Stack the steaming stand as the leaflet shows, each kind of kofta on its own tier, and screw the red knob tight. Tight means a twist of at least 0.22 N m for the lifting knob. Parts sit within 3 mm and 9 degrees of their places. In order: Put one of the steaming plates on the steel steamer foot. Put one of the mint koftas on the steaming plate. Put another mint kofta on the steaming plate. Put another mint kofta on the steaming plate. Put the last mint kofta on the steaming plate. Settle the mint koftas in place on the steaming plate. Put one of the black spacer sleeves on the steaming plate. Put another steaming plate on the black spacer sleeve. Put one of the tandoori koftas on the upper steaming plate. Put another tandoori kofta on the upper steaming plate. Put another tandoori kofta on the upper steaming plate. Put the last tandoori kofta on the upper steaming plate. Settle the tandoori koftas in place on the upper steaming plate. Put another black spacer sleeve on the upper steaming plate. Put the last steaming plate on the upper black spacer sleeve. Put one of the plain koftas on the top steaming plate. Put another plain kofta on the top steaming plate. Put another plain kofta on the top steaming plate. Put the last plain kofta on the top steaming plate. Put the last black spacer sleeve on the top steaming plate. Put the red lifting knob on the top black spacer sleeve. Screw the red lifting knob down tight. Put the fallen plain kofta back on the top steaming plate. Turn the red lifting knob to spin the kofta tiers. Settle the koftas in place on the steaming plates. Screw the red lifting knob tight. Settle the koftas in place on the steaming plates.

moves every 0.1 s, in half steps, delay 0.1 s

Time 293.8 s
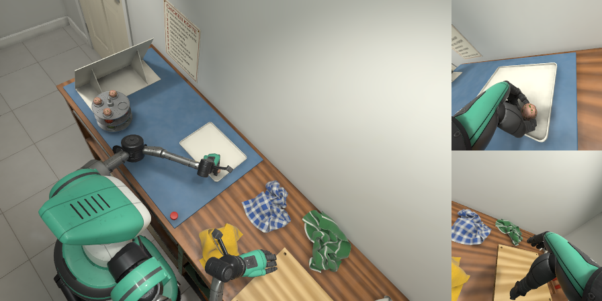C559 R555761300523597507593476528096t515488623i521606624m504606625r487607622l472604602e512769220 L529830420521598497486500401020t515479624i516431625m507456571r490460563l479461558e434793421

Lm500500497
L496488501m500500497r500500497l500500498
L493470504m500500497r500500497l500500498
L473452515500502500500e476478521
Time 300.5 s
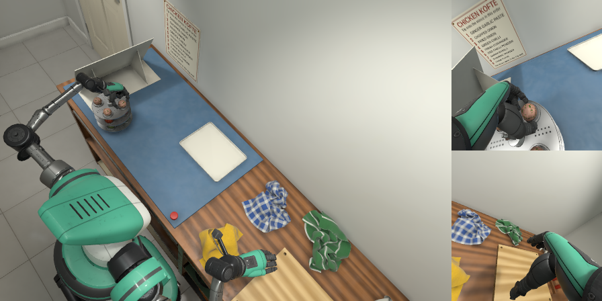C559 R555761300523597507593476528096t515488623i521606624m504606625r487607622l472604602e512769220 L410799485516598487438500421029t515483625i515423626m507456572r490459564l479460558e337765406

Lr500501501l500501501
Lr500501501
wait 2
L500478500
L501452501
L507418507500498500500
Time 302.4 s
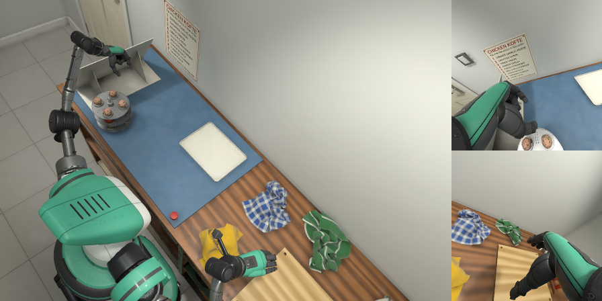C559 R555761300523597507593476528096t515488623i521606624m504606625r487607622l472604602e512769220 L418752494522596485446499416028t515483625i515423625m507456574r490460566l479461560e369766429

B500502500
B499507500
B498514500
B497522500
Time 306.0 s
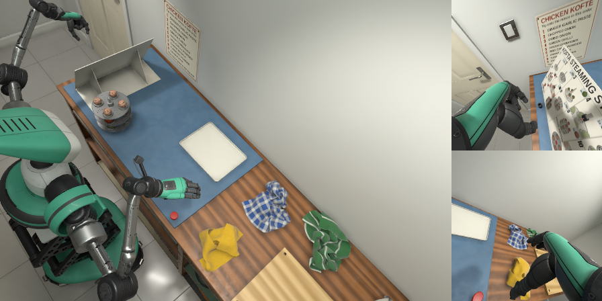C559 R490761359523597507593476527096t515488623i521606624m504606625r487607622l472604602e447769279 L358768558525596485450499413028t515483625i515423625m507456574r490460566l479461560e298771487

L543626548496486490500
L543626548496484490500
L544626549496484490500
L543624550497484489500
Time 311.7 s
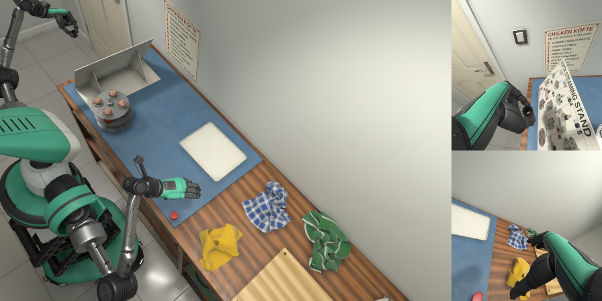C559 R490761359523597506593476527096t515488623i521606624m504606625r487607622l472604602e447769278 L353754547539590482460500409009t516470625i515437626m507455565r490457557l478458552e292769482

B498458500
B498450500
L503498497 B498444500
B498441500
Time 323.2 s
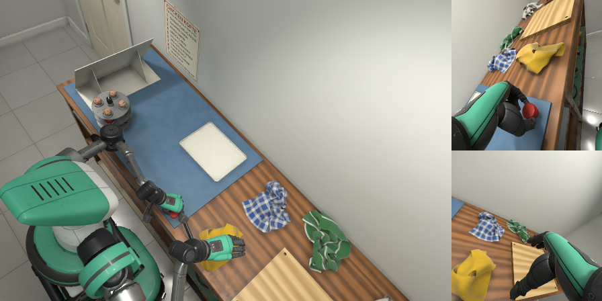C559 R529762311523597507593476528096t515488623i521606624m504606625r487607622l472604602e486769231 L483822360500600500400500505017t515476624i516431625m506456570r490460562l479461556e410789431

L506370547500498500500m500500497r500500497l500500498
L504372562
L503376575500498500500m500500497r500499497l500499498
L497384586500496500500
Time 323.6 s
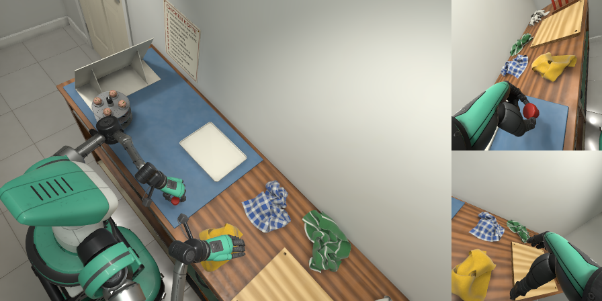C559 R529762311523597507593476528096t515488623i521606624m504606625r487607622l472604602e486768231 L484797368500600500400500504016t515475624i516432625m506456566r491460559l479461553e410778433

L491392595
L481404604501494501500m500499498r499499499l500499499e456458523
L472416613501492501500
L462432619501490499500
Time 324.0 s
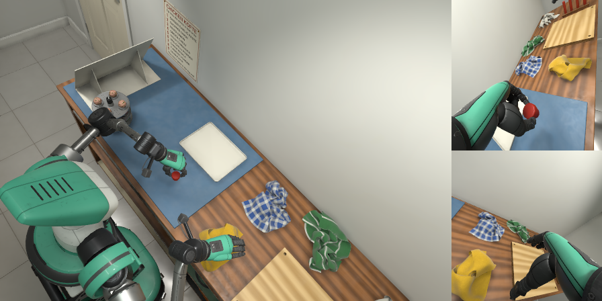C559 R529762311523597507593476528096t515488623i521606624m504606625r487607622l472604602e486768231 L483776387500600500400500502016t515475624i516432625m506456564r490459557l479459552e403769437

L452448623500490500500r500498499l500499499
L441464626500490500500
L431474624500488500500
L425484621501486501500
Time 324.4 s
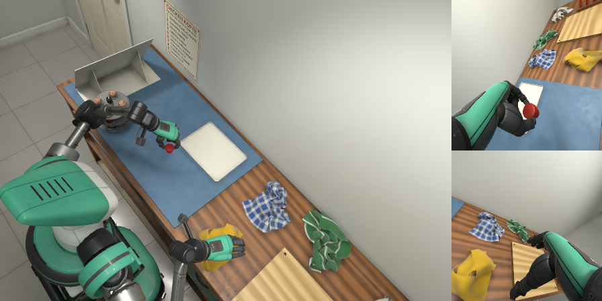C559 R529762311523597507593476528096t515488623i521606624m504606625r487607622l472604602e486768231 L474764412500600500400500495017t515475624i516432625m506455563r490457556l478458551e389767443

L421492620501486501500e411506514
L417500616501486501500e404510509
L411504613500484500500e402510502
L407508608500482500500
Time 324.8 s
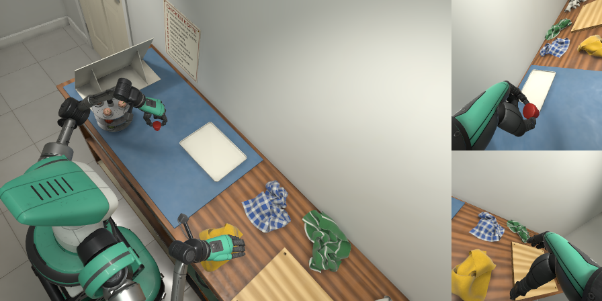C559 R529762311523597507593476528096t515488623i521606624m504606625r487607622l472604602e486769231 L458763436500600500401500485017t515475624i516432625m506455563r490457556l478458551e371769446

L403510607500478500500
L399514603501476501500
L396514597501474501500
L392512592500474500500
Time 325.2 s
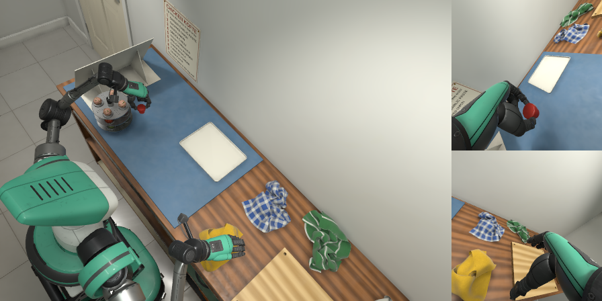C559 R529761311523597507593476528096t515488623i521606624m504606625r487607622l472604602e486768231 L438765458500600500404500471017t515475624i516432625m506455563r490457556l478458551e352771444

L386514587500470500500
L384516581500468500500
L381520575501466501500
L385526571499466501500
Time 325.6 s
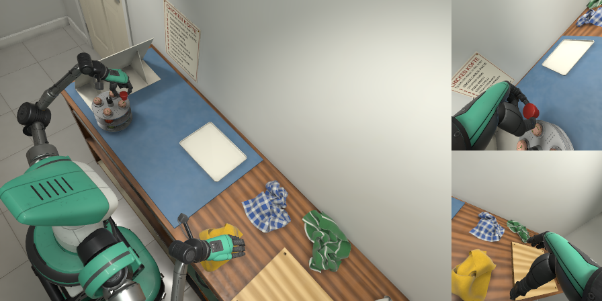C559 R529761311523597507593476528096t515488623i521606624m504606625r487607622l472604602e486768231 L416768476501600500412501452017t515475624i516432625m506455563r490457556l478458551e333771437

L394534566499468501500e430482448
L417538552500478500500
L445536536501488501500
L473526521501494501500
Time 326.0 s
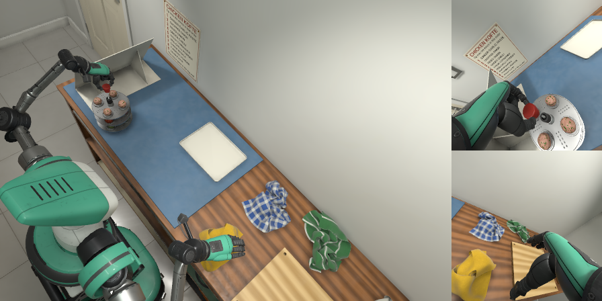C559 R529762311523597507593476528096t515488623i521606624m504606625r487607622l472604602e486769231 L394774489500600500424500435017t515475624i516432625m506455563r490457556l478458551e319767426

hold
L499502501
hold
hold
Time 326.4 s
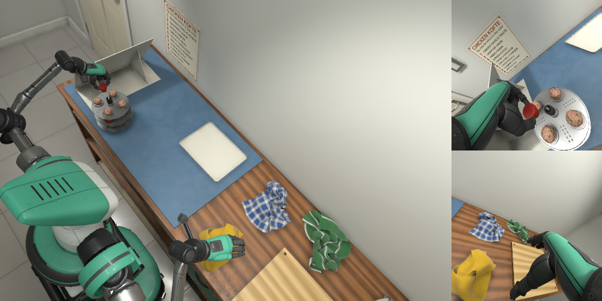C559 R529761311523597507593476528096t515488623i521606624m504606625r487607622l472604602e486769231 L391778492500600500426500433017t515475624i516432625m506455563r490457556l478458551e317766424

hold
L510502487
L523506475
L527510471
L523510475
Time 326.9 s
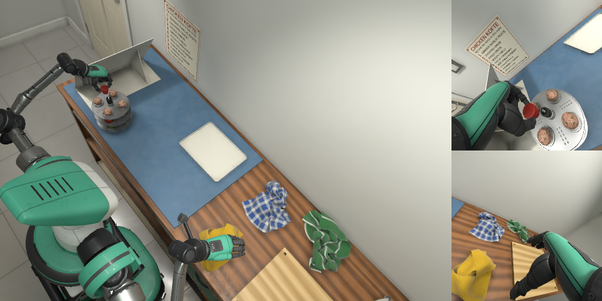C559 R529761311523597507593476528096t515488623i521606624m504606625r487607622l472604602e486769231 L393779489500600500425500433017t515475624i516432625m506455563r490457556l478458551e317766424

L513506485
hold
L500500500499500499500
hold
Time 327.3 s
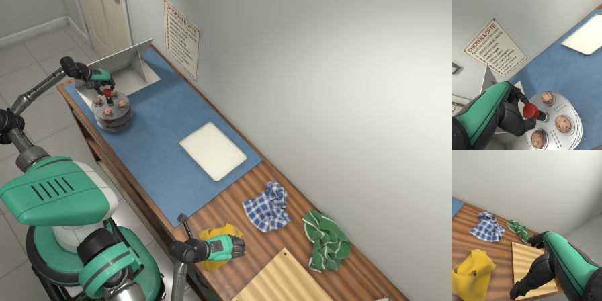C559 R529761311523597507593476528096t515488623i521606624m504606625r487607622l472604602e486769231 L396780486500600500425500433017t515475624i516432625m506455563r490457556l478458551e316765423

hold
L500502500
L500506500
L500510500
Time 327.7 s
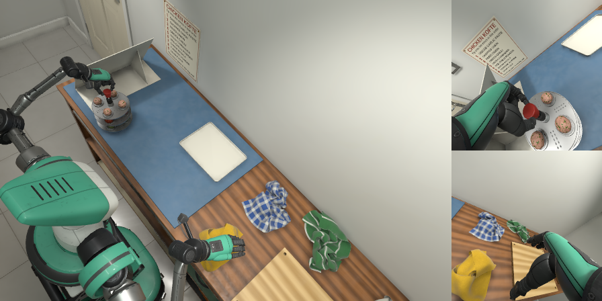C559 R529761311523597507593476528096t515488623i521606624m504606625r487607622l472604602e486769231 L396780486500600500425500433017t515475624i516432625m506455563r490457556l478458551e316765423

L500508500
L500506500
L500504500
L500504500
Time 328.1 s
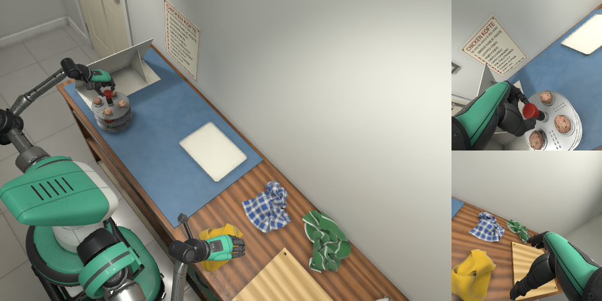C559 R529761311523597507593476528096t515488623i521606624m504606625r487607622l472604602e486769231 L396782486500600500425500433017t515475624i516432625m506455563r490457556l478458551e316765422

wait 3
Lt501493499i501507499
Lt500501500i500501500
Li500499500
Lt500501500i500499500
Lt500501500i500498500
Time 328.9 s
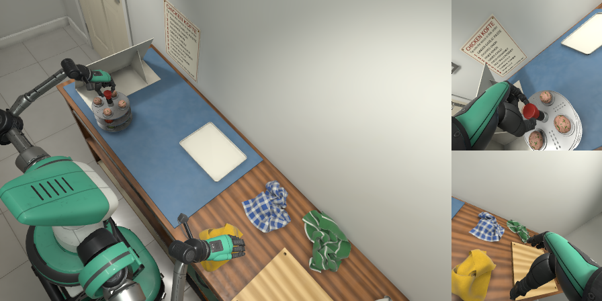C559 R529761311523597507593476528096t515488623i521606624m504606625r487607622l472604602e486769231 L396783486500600500425500433019t515477624i515430626m506455563r490457556l478458551e316765422

Lt500503500i500497500
Lt500503500i500497500
Lm500500501r500501501l500500501
Lt500502500m500501505r500502504l500502504
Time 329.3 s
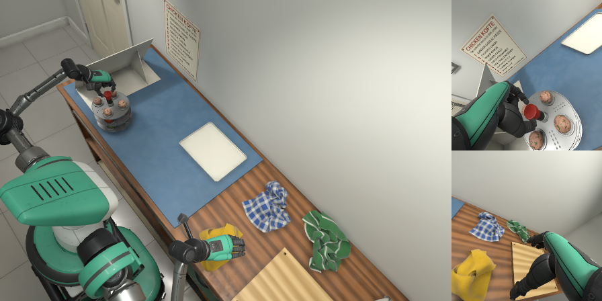C559 R529761311523597507593476528096t515488623i521606624m504606625r487607622l472604602e486769231 L396783486500600500425500433023t515479624i515427626m506455563r490457556l478458551e315765422

Li500499500m500502507l501503504
Lm500502508r500502506l500501503
Lm500500506r500500504l501502503
Lm500499504r500500504l501502503
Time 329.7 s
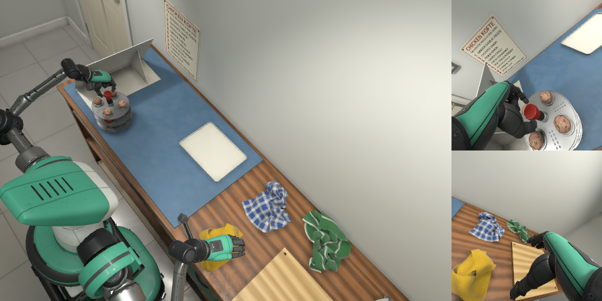C559 R529761311523597507593476528096t515488623i521606624m504606625r487607622l472604602e486769231 L396783486500600500425500433024t515481624i515426626m506457570r490459560l478460554e316765422

Lr500500503l501501503
hold
Lm500500501
Lt500503501i500495501m500500505l500500501
Lt500513501i502487501m499495523r500500501
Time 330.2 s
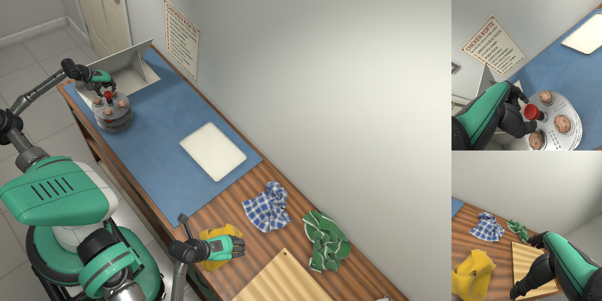C559 R529761311523597507593476528096t515488623i521606624m504606625r487607622l472604602e486769231 L396783486500600500425500433025t515481624i515425626m506457574r490459565l479462558e316765422

Lt500523500i505475500m498472544l500499501
Lt500526498i506476498m500448544
Lt500519497i506485498m501448527
Lt500510498i504492498m502462508
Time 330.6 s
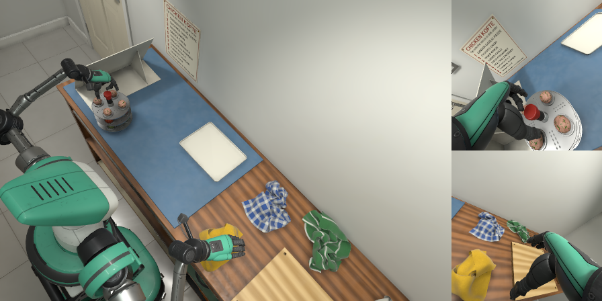C559 R529761311523597507593476528096t515488623i521606624m504606625r487607622l472604602e486769231 L396783486500600500425500433070t515502625i520402626m504432618r490459566l479461559e316765422

Lm501482500
hold
hold
L500500500500494500500t500492501i500503501m500504500
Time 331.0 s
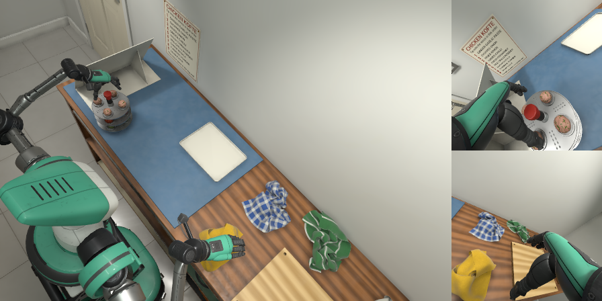C559 R529761311523597507593476528096t515488623i521606624m504606625r487607622l472604602e486769231 L396783486500600500425500433096t515512623i524394624m506394625r490459566l479461559e316765422

L500502497500490500500t500486501i500509501m500510500
L500504497500488500500t500484501i500511501m500513500
L500504500500488500500t500487500i500512500m500512500
L500502500t500487500i500511500m500512500
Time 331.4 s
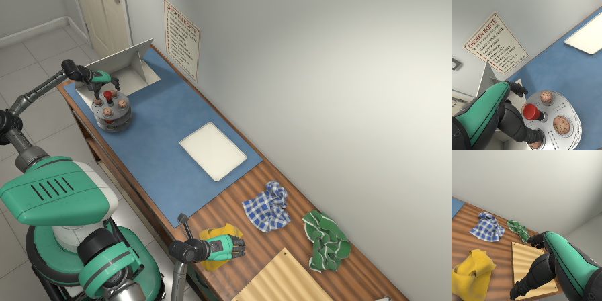C559 R529761311523597507593476528096t515488623i521606624m504606625r487607622l472604602e486769231 L396783486500600500429500429082t515499624i523403626m506403625r490459566l479461559e315765422

Lt500488500i500512500m500512500
Lt500492500i500512500m500512500
Lt500499500i500501500m501500500
Lt500495500i500501500m500501500r500500499
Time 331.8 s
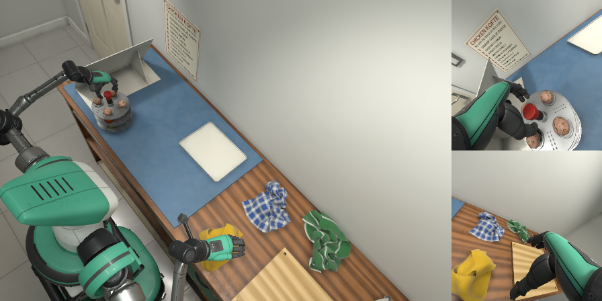C559 R529761311523597507593476528096t515488623i521606624m504606625r487607622l472604602e486769231 L396783486500600500432500427053t515485624i523417625m506418625r490459566l479461559e315765422

Lt500499500i500503500m500503500r500501500
Lt500494500i500511500m500511500
L500500500t500490500i500512500m500512500r500500501
Li500512500m500511500
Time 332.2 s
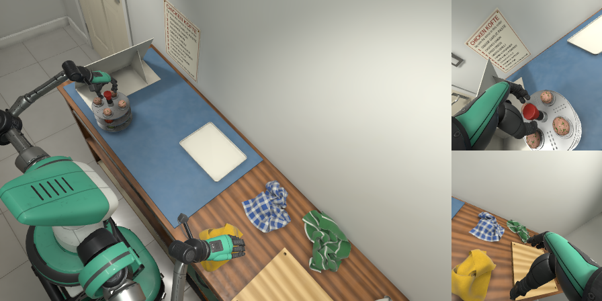C559 R529761311523597507593476528096t515488623i521606624m504606625r487607622l472604602e486769231 L396783486500600500431500427046t515483624i523422626m506422625r490460566l479461559e315765422

Lt500496499i500502499m500501499r500499500
Lt501493498i500502499m500501499r500500497l500500498
Lt501488497i499503499m500503498
Lr500500497l501500497
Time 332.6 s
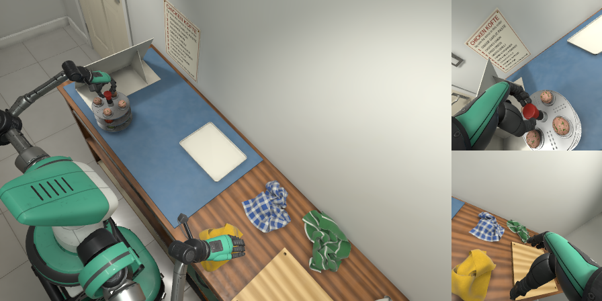C559 R529761311523597507593476528096t515488623i521606624m504606625r487607622l472604602e486769231 L396783486500600500431500427031t515476624i524430625m506430624r490460565l479461559e315765422

Lt501487497i500505499m500505499r500500497
Lt501487497i500505499m500505499r500500497l501499498
Lr500500497l500500498
Li499505499r500500497l500500498
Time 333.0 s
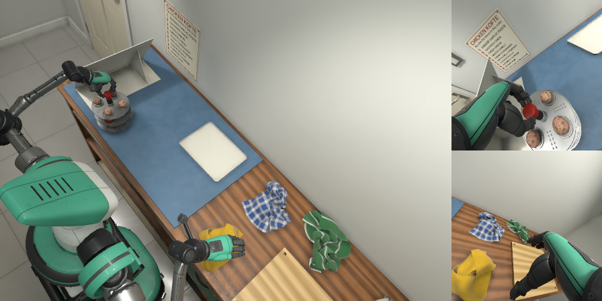C559 R529761311523597507593476528096t515488623i521606624m504606625r487607622l472604602e486769231 L396783486500600500431500427028t515475624i524432625m506431624r490460562l479460556e315764421

L501500501500502500500l500500498
L501500501500516500500r500499497l500499498
L501500501500532500500l500499498
L501500501500554500500
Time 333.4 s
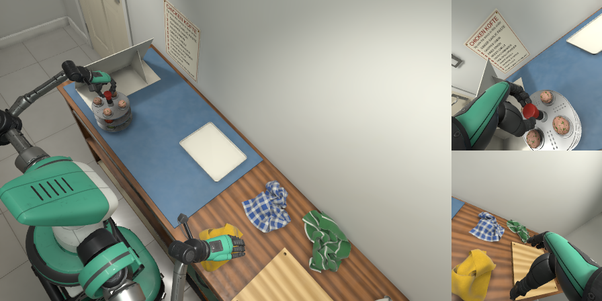C559 R529761311523597507593476527096t515488623i521606624m504606625r487607622l472604602e486769231 L396783486500600500429500430028t515475624i523432625m506432624r491460558l479460553e315765422

L501498501500568500500r499499499l500499499
L501498501501578499500
L501498501501580499500
L501498501501580499500r500499499
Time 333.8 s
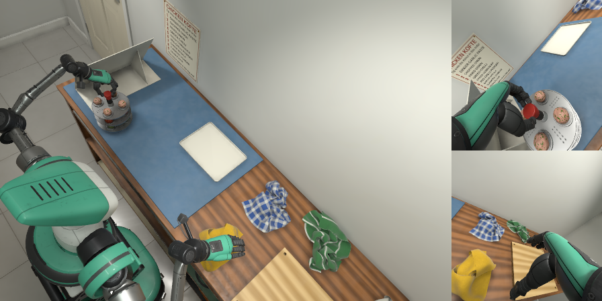C559 R529761311523597507593476528096t515488623i521606624m504606625r487607622l472604602e486769231 L396783486500600500406500466028t516475624i523432625m506432624r490458557l478459552e318766425

L500498500500578500500
L500498500500566500500
L503498500500552500500
L501498499501530501500
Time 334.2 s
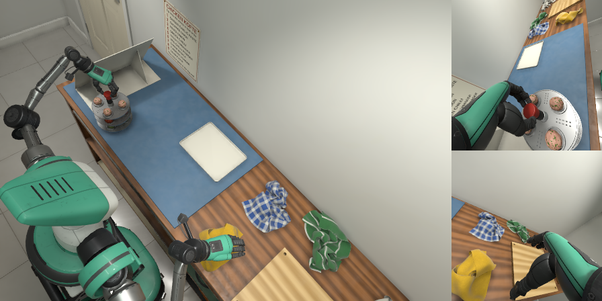C559 R529761311523597507593476528096t515488623i521606624m504606625r487607622l472604602e486769231 L396784486500600500401501517028t517475624i523432625m506432624r490458556l478458551e328770433

Lt498487497r500499500l500500499
hold
Lt497492498i500503499m500502499
hold
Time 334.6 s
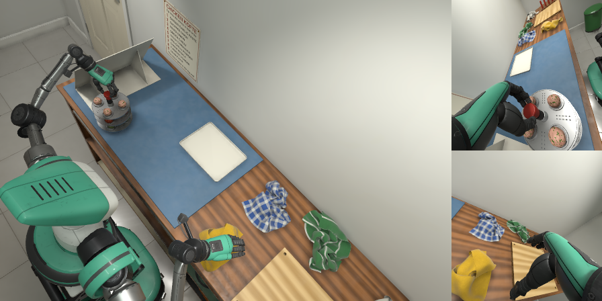C559 R529761311523597507593476528096t515488623i521606624m504606625r487607622l472604602e486769231 L396783486500600500404500529028t516475624i523432625m506432624r490457556l478458551e331771435

L501498501500496500500t499496499i500502500m500501500
L501498501500486500500t501500500i499500500m500501500
L500500500499464499500t501501500i500499500m500499500
L500500500499436499500t500501500i500498500
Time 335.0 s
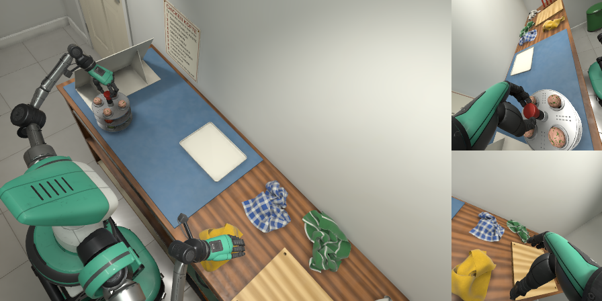C559 R529761311523597507593476528096t515488623i521606624m504606625r487607622l472604602e486769231 L396783486500600500403500526029t516476624i524431625m507431625r490457556l478458551e330771435

L499500499499416499500t500501500i500498500m500497500
L499500499500408500500t501502500i500497500m500497500e442480451
L500500497500406500500t501503500i500497500m500497500
L501498499499406499500t500503500m500497500r500502502l501501502
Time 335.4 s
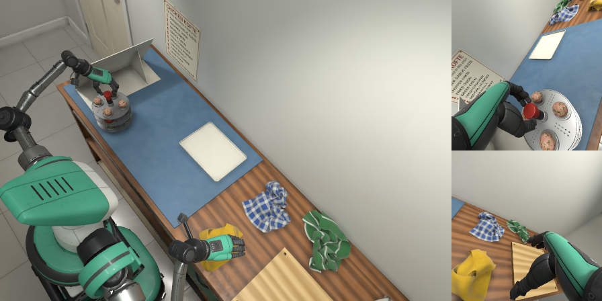C559 R529761311523597507593476528096t515488623i521606624m504606625r487607622l472604602e486769231 L396784486500600500403499474034t516478624i523429625m507429624r490457556l478458551e319767426

L500502500499408499500i500498500r500502504l501502505
L500500500499408499500r500502507l500501504
L500498500500416500500t499501500l500501506
L500498500500430500500r500500502
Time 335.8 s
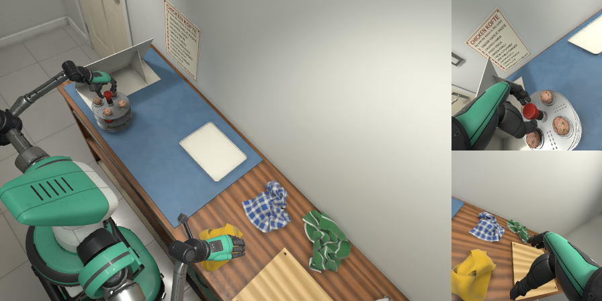C559 R529762311523597507593476528096t515488623i521606624m504606625r487607622l472604602e486768231 L396784486500600500438500422039t516480624i523426625m507426625r490459560l479460554e315765422

L501500501500454500500t499495500i500504500m500504501r500500504l501501504
hold
Li500504500
L499500499500502500500t500501500i500504500m500505500
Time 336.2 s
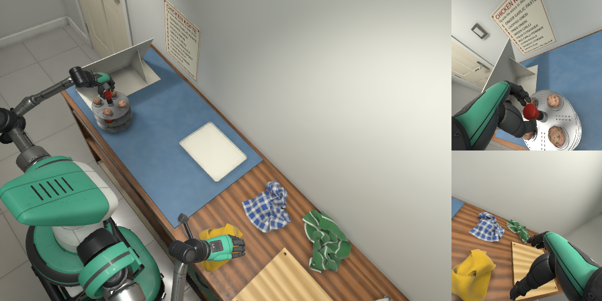C559 R529762311523597507593476528096t515488623i521606624m504606625r487607622l472604602e486768231 L396783486501600500468500405034t515478624i523429625m507429625r490460565l479461559e317765424

L500500500500512500500i500504500
L500500500500526500500t500498499i500499500m500501499
L500500500500546500500t501491499i500502500m500503499r500500498l500500498
L499498499500568500500t501485497i500504499m500505498r500500497
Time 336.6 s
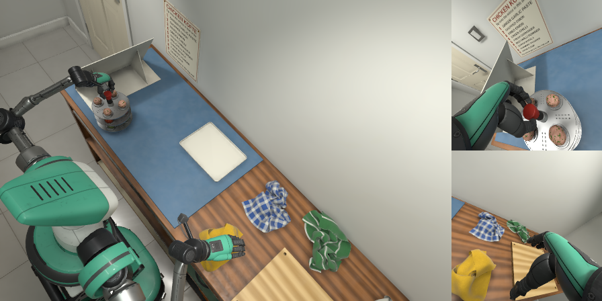C559 R529761311523597507593476528096t515488623i521606624m504606625r487607622l472604602e486768231 L396784486500600500461500408031t515478624i523432625m506432625r490459566l479461560e316765423

L500498500500584500500t500487498l501500497
L500498500501590499500i499505499m499507498r500500497
L500498500501590499500t499488497r500500497l501499497
L500498500503590500500
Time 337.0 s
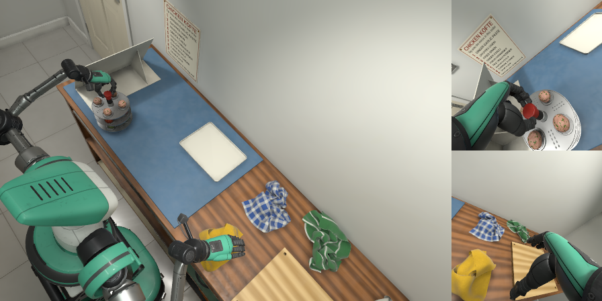C559 R529761311523597507593476528096t515488623i521606624m504606625r487607622l472604602e486768231 L396784486500600499420500440028t516475624i524432625m506432625r490460563l479461557e315765422

L500498503503592500500r500500497l500500498
L500498503501592501500l500500498
L500498503500582500500r500500497l500500498
L500498500500564500500
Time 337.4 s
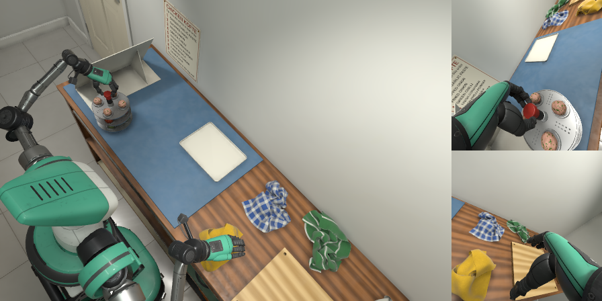C559 R529761311523597507593476528096t515488623i521606624m504606625r487607622l472604602e486768231 L396784486500600500400500499028t517475624i523432625m505433625r491460560l479461554e323769430

L500498500501542501500t497489497r499499498l500499498
L500498500501520501500
hold
Lt497486497i500507498m501507497r500499499l500499499
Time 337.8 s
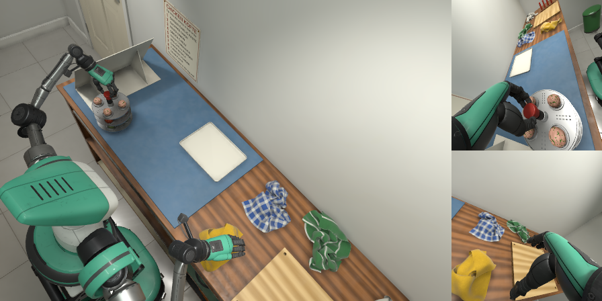C559 R529761311523597507593476528096t515488623i521606624m504606625r487607622l472604602e486768231 L396784486501600500405501531028t517475624i523432625m505433625r490459557l479460552e331771436

hold
Lt498490498i500505499m500506498
L500498500499490501500t500497500i499501500m499502500
L499498501499476501500t501500500i499499500m499500500r500501501l500501501
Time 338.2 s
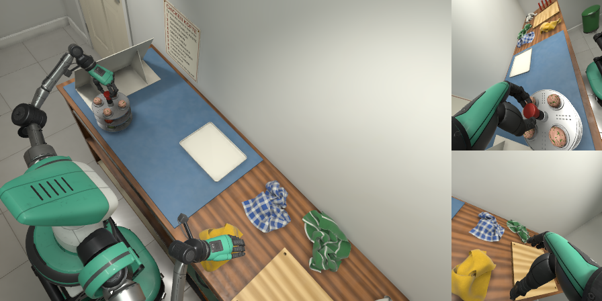C559 R529761311523597507593476527096t515488623i521606624m504606625r487607622l472604602e486768231 L396784486500600500405500531028t516475624i524432625m506433625r490458556l478459551e332771436

L497500500500448500500t501501500i499498500m500499500
L499500499500422500500t501502500i500498500m500498500
L499500499500406500500t500502500i500497500m500497500e432474443
L500500497499404499500t500504500i500495500m500494500r500500501l501500501
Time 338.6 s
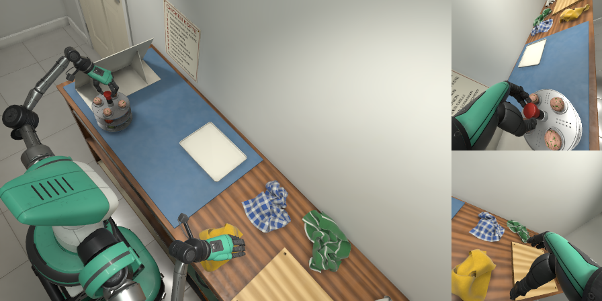C559 R529762311523597507593476528096t515488623i521606624m504606625r487607622l472604602e486768231 L396784486500600500400500499032t516477624i523430625m506431626r490459557l478460552e324769430

L501502499499404499500t499503500i500496500r500500503l501502503e460482458
L501500499499402499500l501501505
L500500500500402500500t499501500r500499505l500500504
L500498500500404500500r500500505l500501503e506496506
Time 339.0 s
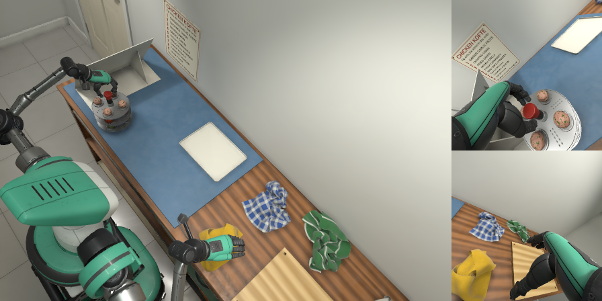C559 R529762311523597507593476527096t515488623i521606624m504606625r487607622l472604602e486769231 L396784486500600499422499437040t516480625i524425625m506425626r490459560l479461555e315765422

L500500500500404500500l500500502
L501500501501406499500r500501503l500500502
L500502500500420500500m501500500
L501500499500440500500t500497500i500503500m501503500l501500502
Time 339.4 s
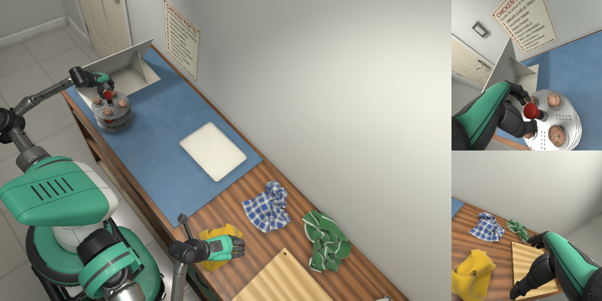C559 R529761311523597507593476528096t515488623i521606624m504606625r487607622l472604602e486769231 L395784486501600500477500403041t515481625i524425625m506425626r490460565l478461558e318765425

L500500500499468501500t500495500i500505500m500506500
L500500500t500495500i500505500
Lt500495500i500505500m500506500
L499500499500504500500t500497499i500501499m500501499
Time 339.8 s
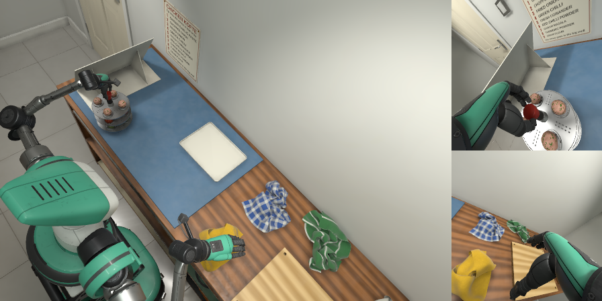C559 R529762311523597507593476528096t515488623i521606624m504606625r487607622l472604602e486769231 L396783486501600500505500400033t515478625i524429625m506430626r490460566l479461560e323768430

L500500500500518500500t500493498i500502499m500502498r500500499l500500498
L500500500500534500500t501488497i499504499m500504498r500500497l500500497
L500500500500560500500t501486497i499505499m500505498
L500500500500580500500t500486497i499505499m500506499r500500497l501500497e463480461
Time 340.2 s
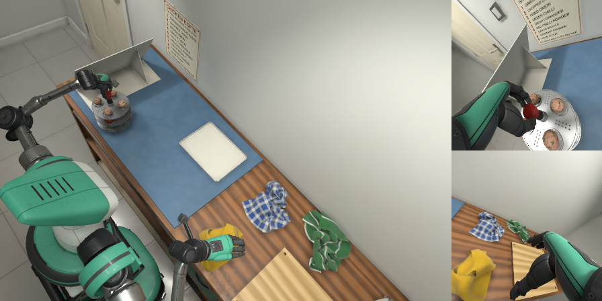C559 R529762311523597507593476528096t515488623i521606624m504606625r487607622l472604602e486769231 L396784486500600500493500400029t516476624i523432625m506432624r490460565l479461558e321767428

L500498500500592500500i500506499r500500497
L499498501500596500500l501499498
L500498500501596499500r500500497l500500498
L500498500501594499500l500500498
